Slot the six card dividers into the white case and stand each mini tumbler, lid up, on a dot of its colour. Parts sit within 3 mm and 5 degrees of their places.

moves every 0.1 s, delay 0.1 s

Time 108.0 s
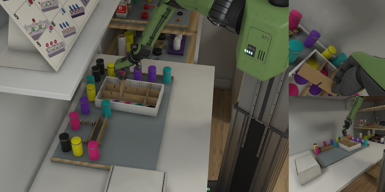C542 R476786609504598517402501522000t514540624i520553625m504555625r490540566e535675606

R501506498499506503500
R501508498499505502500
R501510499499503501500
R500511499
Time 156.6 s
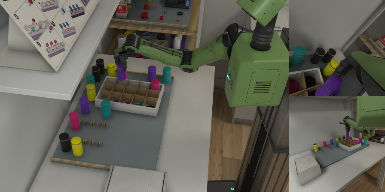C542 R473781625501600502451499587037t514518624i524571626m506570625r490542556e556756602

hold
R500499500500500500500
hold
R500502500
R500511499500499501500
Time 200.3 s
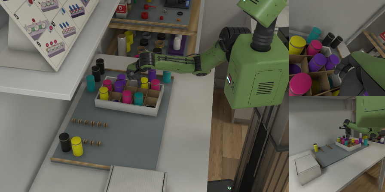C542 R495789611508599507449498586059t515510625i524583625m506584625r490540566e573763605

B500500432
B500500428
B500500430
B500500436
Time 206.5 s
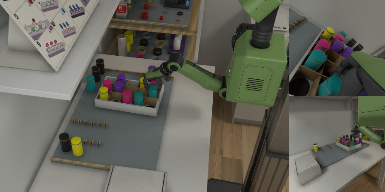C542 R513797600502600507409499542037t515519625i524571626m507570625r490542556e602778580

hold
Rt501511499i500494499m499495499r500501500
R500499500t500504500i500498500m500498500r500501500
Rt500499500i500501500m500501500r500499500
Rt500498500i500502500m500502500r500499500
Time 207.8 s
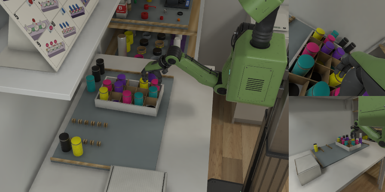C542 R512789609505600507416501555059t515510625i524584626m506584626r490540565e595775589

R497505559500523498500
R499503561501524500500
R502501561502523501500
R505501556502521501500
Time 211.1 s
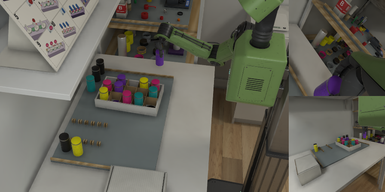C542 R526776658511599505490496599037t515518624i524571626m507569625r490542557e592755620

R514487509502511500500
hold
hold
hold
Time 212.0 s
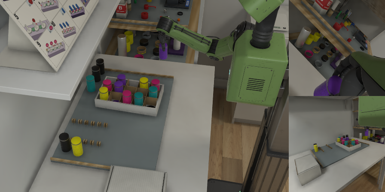C542 R524772657511599506498494600037t515518624i524571626m507569625r490543555e586753620

R499499498 B500500565
B500500571
B500500574
B500500576
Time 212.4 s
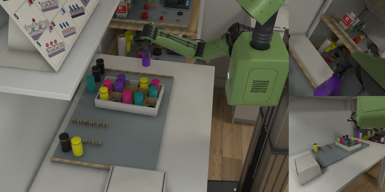C542 R501772640509599508481494598037t515518624i524570626m507569625r490543555e570753615

B500500574
B500500569
B500500562
B500500551
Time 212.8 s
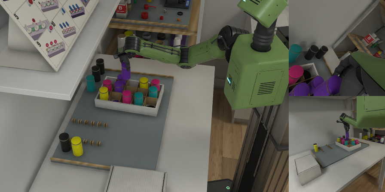C542 R477772613508599510461494592037t515518624i524570626m507569625r490543555e550753603

R500500500 B500500539
B500500524
B500500510
R501500501
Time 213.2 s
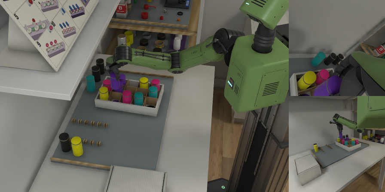C542 R466772595506599511450494586037t515518624i524570626m507569625r490543555e540753594

hold
Rt502514498m499495499
hold
hold
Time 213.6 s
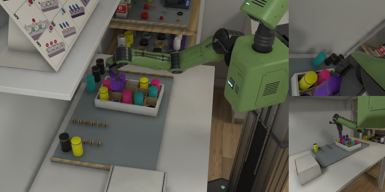C542 R466772595506599511450494586037t515518624i524571626m506569625r490543555e540753595

R499507500498505500500
R499516500496509500500
R499527500496507500500
R499534501
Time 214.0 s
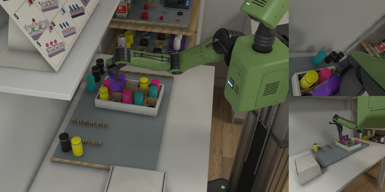C542 R466776595507600507457497590037t515518624i524571626m506569625r490543555e540755593

R501539502498499500500
R501541501498498500500
R501536501498498501500
R500526501499498501500
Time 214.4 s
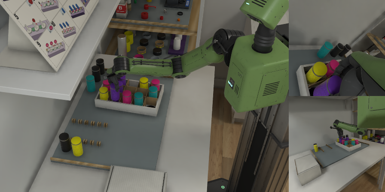C542 R466791596507600504456500590037t515518624i524571626m506569625r490543555e544758592

R500514500
hold
R500500499500500500500
hold
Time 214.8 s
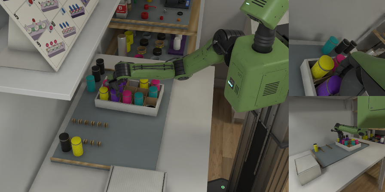C542 R466798596506600503454500589037t515518624i524571626m506569625r490543555e546760591

Rt500510499i499494499m500496499
R500499500t500503500i500498500m500499500
Rt500499500i500501500m500501500
R500499500t500498500i500502500m500502500
Rt500497500i500504500m500504500
R500499500t500496500i500504500m500504500
R500496500t500492500i500511500m500512500r500498505
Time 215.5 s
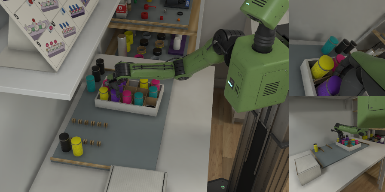C542 R466798596507600503455500589045t515514625i524575626m506573626r490543555e546760591

R500483500501502500500t500495500r500499505
R499471499501503500500i500507499r500499505
R494472495500500499500i500502499r500499506
R488481491499495497500t500501500
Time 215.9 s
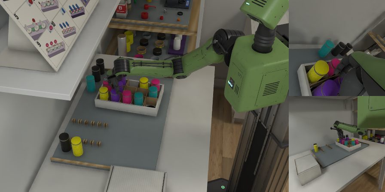C542 R466790596506600504457499590060t515509625i524584626m506583626r490541561e544758592

R478496483497487495500r500499504
R469509474496479494500
R464515466495474494500
R462515461496471495500
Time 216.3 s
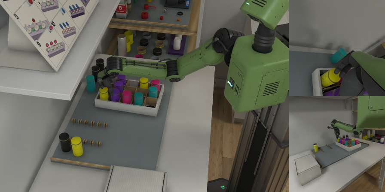C542 R456790587514599501438507578059t515510625i524584625m506584626r490540566e537757585

R462512457497470497500
R463510455498470499500
R464507452499469500500
R465505450501469501500
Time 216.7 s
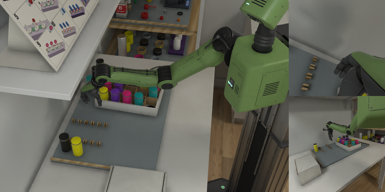C542 R440795570518598505412514545059t515510625i524584625m506584626r490540566e527756570

R467502447502469503500
R469499445503470504500
R471495443504470506500
R473492442504471507500
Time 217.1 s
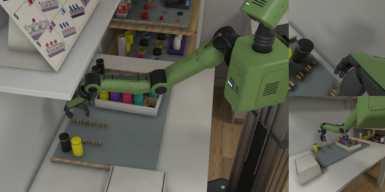C542 R426795548510598514401510502059t515510625i524584625m506584626r490540566e519750556

R476491444505472507500
R480492448506475507500
R486501460504481506500
R492510474503488504500
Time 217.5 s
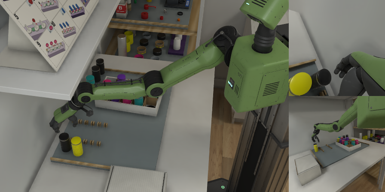C542 R415792525492597523407502463059t515510625i524584625m506584626r490540566e512740540

R497509488501494502500
hold
hold
hold
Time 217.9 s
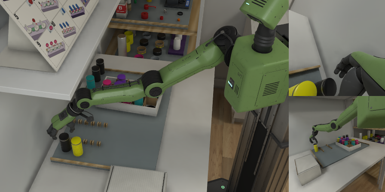C542 R414794522489597524409501458059t515510625i524584625m506584626r490540566e511739538

R499507499t500504500i500494501m501495500
R499513500
R499514500t500504500i500495500m500495500
R499511500t500504500i500494500m500494500
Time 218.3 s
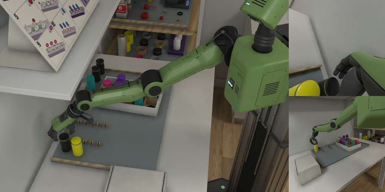C542 R414799522490597524409500458050t515514625i524578626m507579626r490540566e510736538

R500508500t500504500i500494500m500494500
Rt500504500i500494500m500494500
R500502500t500504500i500493500m500494500
Rt500505500i500493500m500494500
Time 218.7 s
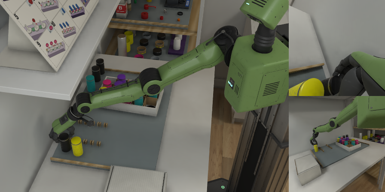C542 R414801522489597523409500458040t515517625i524572626m506572626r490540566e509734537

Rt500501499i499497499m500498499
Rt501507499i499497499m500498499
Rt501513498i499495498m500496498r500500497
Rt501516497i499493498m500495498
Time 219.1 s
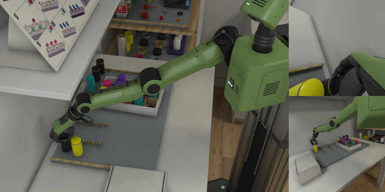C542 R414801522489597523409500458039t515517624i524571626m506571625r490540566e509734537

Rm500494498
R500498500i499492498r500500497
R499488502i499492499m500493498
R499476506500502500500r500500497
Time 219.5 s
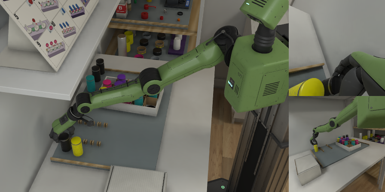C542 R414801522490597523409501458038t515518624i524571625m507571625r490540562e509735537

R502467518499507499500
R508464532499511498500r500501497
R515469543499514498500
R521476549499517498500
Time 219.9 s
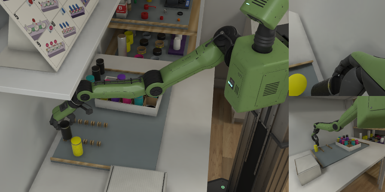C542 R417786534495597524404502471037t515518624i524571626m507571625r490541558e514744545

R526483551499518497500t502514498r500501498
R530486551500519498500
R535490550501519499500
R538492548501519499500r500501499
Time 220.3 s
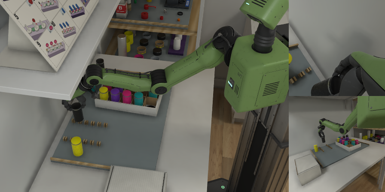C542 R430780555503597523400504498038t515518624i524570626m507570625r490542556e521752560

R541493545502518500500
R545493542503518501500
R548494537503518501500
R550493533503517502500
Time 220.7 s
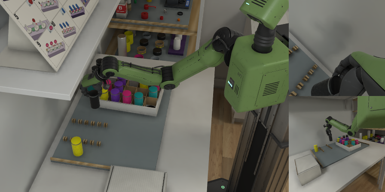C542 R449777572508597525403502524038t515518624i524570626m507570625r490543555e533758576

R553493529504516503500
R556493525505514503500
R557494520505513504500
R556494516504511504500
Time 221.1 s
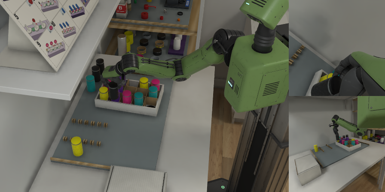C542 R472774582507595529410494543038t515518624i524570626m507570625r490543555e548759593

R549495511504509504500
R538496507503506503500
R521498503
hold
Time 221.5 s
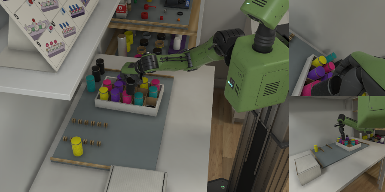C542 R488772585505594532414487550038t515518624i524570626m507570625r490543555e557756604

hold
hold
B500500499
B500500489
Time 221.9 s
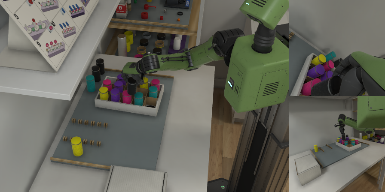C542 R488772585506594532415488551038t515518624i524570626m507570625r490543555e557756604

B500500472
R501500501 B500500456
B500500452
B500500462
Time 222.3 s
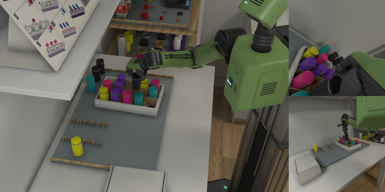C542 R494772596509594532419488558038t515518624i524570626m507570625r490543555e564756608

R500499499500500500500 B500500481
hold
hold
hold
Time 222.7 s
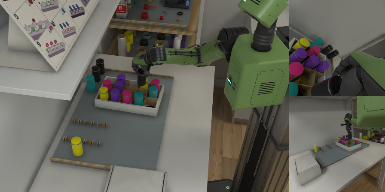C542 R499772602511594531422488562038t515518624i524570626m507570625r490543555e570756611

R500500500
hold
hold
R501506499498504501500
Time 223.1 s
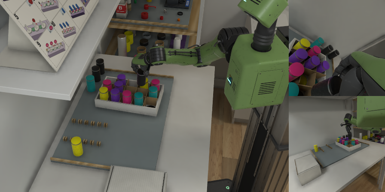C542 R499772602511594531422488562038t515518624i524570626m507570625r490543555e570756611

R501513498495508501500
R500519500494510499500
R498521503495510498500
R497524503496508498500
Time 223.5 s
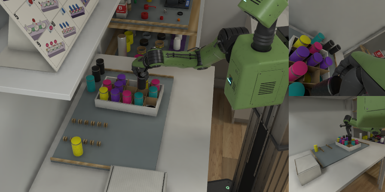C542 R499780602515596523431494572038t515518624i524570626m507570625r490543555e570759608

R497526503496506498500
R499531503497502499500
R500533502497499500500
R501530501498497500500t500514498i499492498m499494499
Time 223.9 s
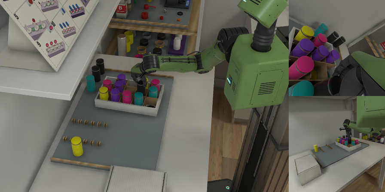C542 R498792603517597517434499575038t515518624i524570626m507570625r490543555e573762605

R501521501498497501500
R500512501
hold
R500500499
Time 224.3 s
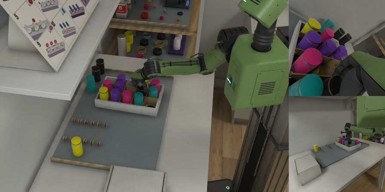C542 R498798604516597516432500573037t514518624i524570626m506570626r490543555e576762605

hold
Rt502511499i499494499m500496499
R500499500t501504500i500498500m500499500
Rt500499500i500501500m500501500
